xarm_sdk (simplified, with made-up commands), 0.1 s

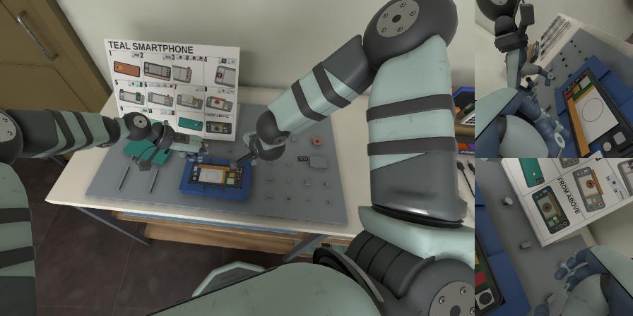R 464 -172 66, 1 -1 -100, 100 -7 1, 22, tips 13 16 91, 13 63 92, 6 37 62, -8 34 55. L 477 -18 87, -4 -21 -98, 21 95 -21, 0, tips 18 -37 67, 15 -39 104, 5 -36 63, -8 -34 56. Base. Head -18 57. Camera 122 -22 628, 51 -16 -84, -31 -95 0
right.set_servo_cartesian([464.2, -172.4, 65.6, 179.6, 0.8, 86.2])
right.set_gripper_position(230)
right.move_thumb(13.2, 15.5, 91.0)
right.move_index(13.4, 63.2, 91.7)
right.move_middle(5.5, 36.6, 62.5)
right.move_ring(-8.3, 33.8, 55.5)
left.set_servo_cartesian([477.4, -18.2, 86.5, -167.9, 0.2, 167.6])
left.set_gripper_position(0)
left.move_thumb(17.8, -36.8, 67.5)
left.move_index(14.9, -38.5, 104.1)
left.move_middle(5.2, -36.3, 62.7)
left.move_ring(-8.2, -33.7, 55.7)
base.move(0.0, 0.0, 0.0)
head.move(-17.8, 57.3)

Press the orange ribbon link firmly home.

right.set_servo_cartesian([465.8, -217.5, 64.8, 179.7, 0.7, 95.7])
right.set_gripper_position(237)
right.move_thumb(13.1, 15.1, 90.8)
right.move_index(13.4, 64.0, 91.9)
right.move_middle(4.7, 36.8, 62.4)
right.move_ring(-8.3, 33.7, 55.1)
left.set_servo_cartesian([466.2, -45.4, 74.0, -164.4, 0.3, 167.6])
left.move_thumb(17.8, -37.2, 67.3)
left.move_index(14.7, -39.7, 105.1)
left.move_middle(4.8, -36.2, 62.3)
left.move_ring(-8.3, -33.8, 55.9)
head.move(-17.6, 57.3)
